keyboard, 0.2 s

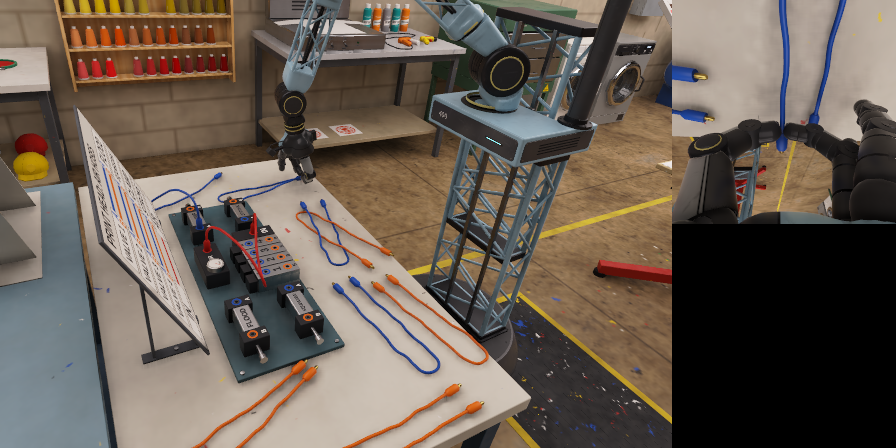R -50 707 1370, 16 97 16, -51 -6 86, 2, tips 0 -16 157, 30 98 175, 0 9 160, -30 99 175. Base. Camera 746, 4 54 84, 100 -8 0

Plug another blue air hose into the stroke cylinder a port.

> a3 r19 s5 e2 x2 index 0 -3 2 ring 0 -3 2
